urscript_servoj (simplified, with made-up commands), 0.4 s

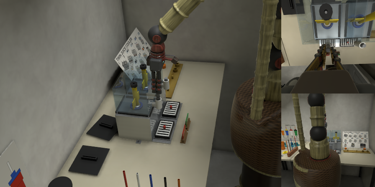R joints -47 3 34 99 -1 40 8, 389 382 276, 5 5 -100, 63 -77 0, 15. Torso joints 341. Base. Camera -666 1104 1164, 70 -42 -58, -57 -82 -10
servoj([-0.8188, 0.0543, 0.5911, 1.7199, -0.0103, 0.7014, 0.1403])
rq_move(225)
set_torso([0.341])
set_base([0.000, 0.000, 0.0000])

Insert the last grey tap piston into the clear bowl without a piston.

servoj([-0.8173, 0.0851, 0.6185, 1.7176, -0.0106, 0.6455, 0.1397])
rq_move(236)
